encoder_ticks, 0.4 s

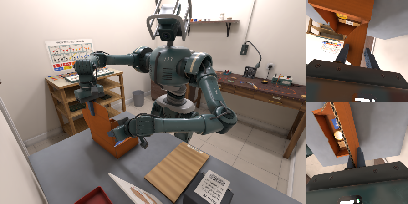R joints 96 12 -89 68 -85 94 -37, 538 -38 203, 0 1 -100, 100 5 0, 2. L joints 57 44 -59 88 -64 60 -61, 515 90 151, 6 -86 -51, 100 7 0, 44. Torso joints 426. Base. Camera 789 576 551, -65 -62 -44, -69 73 0
3143,2190,1038,2826,1079,3120,1631,2,2698,2549,1380,3053,1323,2728,1352,44,426,0,0,2048

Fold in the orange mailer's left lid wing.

3137,2190,1035,2826,1076,3114,1635,0,2718,2495,1363,3024,1297,2713,1375,18,426,0,0,2048
